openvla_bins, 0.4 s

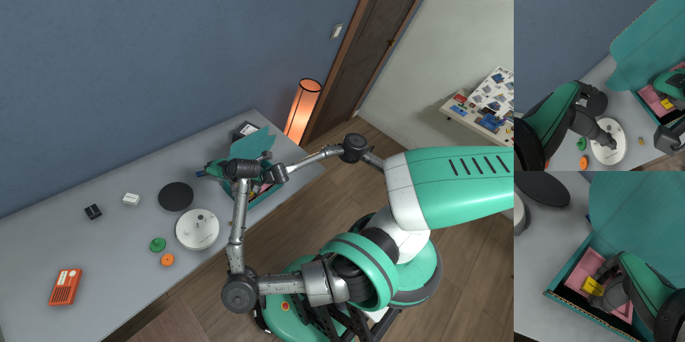R -27 77 1046, -13 64 76, -70 -60 39, 29, tips 14 15 124, 22 60 125, 4 59 125, -10 40 66, -21 39 60. L -114 37 831, -15 61 77, 63 67 -41, 96, tips 15 12 123, 21 -106 124, 4 -106 125, -13 -107 122, -28 -104 102. Base. Camera 904, 15 -61 -78

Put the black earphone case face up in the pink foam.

142 102 90 129 125 126 74 128 128 128 127 127 128 128 128 128 128 128 128 128 128 128 128 128 128 128 128 128 255 128 128 128 128 128 128 128 128 128 128 128 128 128 128 128 128 128 128
